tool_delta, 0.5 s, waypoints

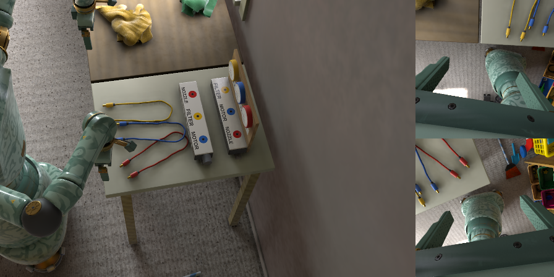R -188 1398 653, 0 100 0, 4 0 -100, 110. L -279 1330 1092, 0 100 0, 4 0 -100, 110. Base. Camera 1652, 8 88 47, 100 -9 0

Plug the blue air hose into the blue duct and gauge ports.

R500499500 L500499500 B549513532
